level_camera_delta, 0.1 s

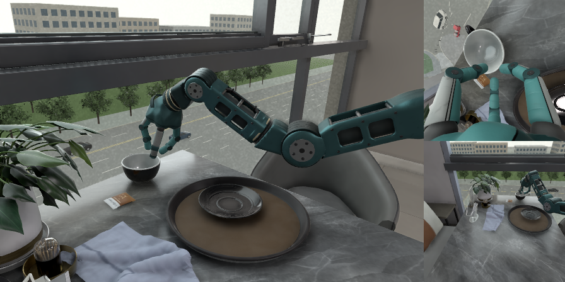R -142 339 790, -28 95 16, 82 32 -47, 25, tips 0 -23 152, 18 10 151, -17 10 151. Camera 448, 1 36 93, 100 -4 0

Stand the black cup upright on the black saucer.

R500502500500500500505t500500500i503502501m497502501
